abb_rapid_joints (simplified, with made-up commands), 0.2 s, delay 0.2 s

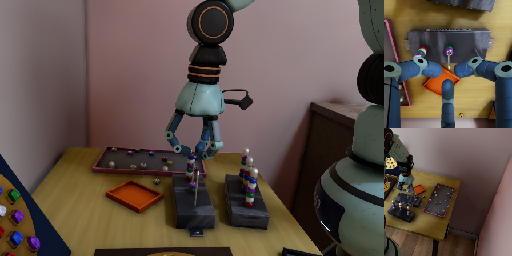R joints -11 14 124 -3 34 -58, 365 73 933, 0 0 -100, 32 95 0, 19, tips 0 -18 132, 15 9 132, -15 8 132. Torso joints 272. Base. Camera 344 601 1150, 6 -95 -29, -99 -9 9
MoveAbsJ [-11.0,13.8,124.3,-3.2,33.7,-58.0], v10, fine, tool0;
g_MoveTo 18.7;
Set_thumb [0.0,-17.7,132.4];
Set_index [15.0,8.6,132.5];
Set_middle [-14.8,8.4,132.3];
Set_torso [271.5];
Set_base [0.0,0.0,0.0];

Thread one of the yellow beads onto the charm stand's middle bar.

MoveAbsJ [-1.1,15.4,119.4,-0.4,37.3,-69.6], v300, fine, tool0;
g_MoveTo 19.0;
Set_index [15.0,8.0,132.4];
Set_middle [-14.9,8.4,132.2];
Set_base [-0.2,0.2,0.0];
